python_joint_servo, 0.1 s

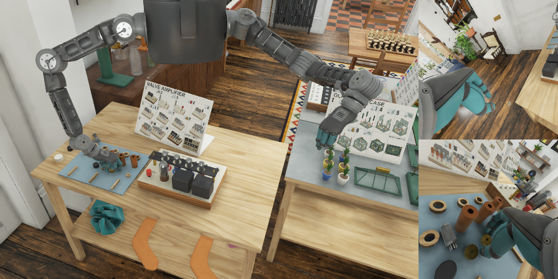R joints 12 74 -78 89 137 -32 -129, 201 -393 844, 0 -1 -100, 0 100 -1, 34, tips 15 22 124, 24 72 125, 6 71 125, -10 40 66. L joints 61 42 -30 61 84 -89 -54, 652 371 1289, 2 -5 -100, -49 87 -5, 4, tips 15 -33 124, 16 -61 125, 7 -43 74, -10 -40 66. Torso joints 597. Base. Camera 1348 -143 1936, -76 15 -63, 17 98 3
right.servo_j([0.213, 1.294, -1.358, 1.547, 2.388, -0.550, -2.254])
right.gripper.move(0.034)
right.move_thumb(0.015, 0.022, 0.124)
right.move_index(0.024, 0.072, 0.125)
right.move_middle(0.006, 0.071, 0.125)
right.move_ring(-0.010, 0.040, 0.066)
left.servo_j([1.072, 0.731, -0.520, 1.058, 1.466, -1.551, -0.949])
left.gripper.move(0.004)
left.move_thumb(0.015, -0.033, 0.124)
left.move_index(0.016, -0.061, 0.125)
left.move_middle(0.007, -0.043, 0.074)
left.move_ring(-0.010, -0.040, 0.066)
torso.move(0.597)
base.move(0.000, 0.000, 0.000)

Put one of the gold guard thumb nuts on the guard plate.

right.gripper.move(0.026)
right.move_thumb(0.015, 0.027, 0.124)
right.move_index(0.024, 0.067, 0.125)
right.move_middle(0.006, 0.067, 0.125)
right.move_ring(-0.010, 0.040, 0.067)
left.gripper.move(0.005)
left.move_index(0.015, -0.060, 0.125)
